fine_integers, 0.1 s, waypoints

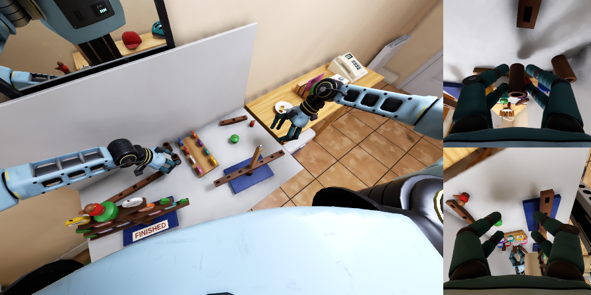R 413 -341 150, 1 42 -91, -100 2 -1, 49, tips 19 -33 131, 19 32 131, -19 33 131, -19 -32 131. L 433 130 71, 20 -41 -89, 90 43 0, 25, tips 19 21 131, 19 -21 131, -19 -22 132, -19 22 132. Base. Head -14 60. Camera 118 -17 662, 48 -12 -87, -24 -97 0
41261,-34125,14983,-19577,19932,4283,4879,1858,-3251,13142,1857,3249,13118,-1857,3257,13123,-1857,-3191,13116,43270,13021,7078,14523,23029,-3436,2540,1859,2106,13090,1857,-2054,13108,-1857,-2246,13161,-1857,2249,13154,0,0,0,-2430,10487

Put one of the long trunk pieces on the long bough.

41260,-34112,14990,-19573,19930,4236,4907,1858,-3276,13161,1857,3187,13121,-1857,3294,13125,-1857,-3197,13113,43163,12819,7457,14529,23028,-3451,2589,1859,2130,13096,1857,-2100,13119,-1857,-1955,13076,-1857,2101,13158,62,-2,-5,-2449,10389
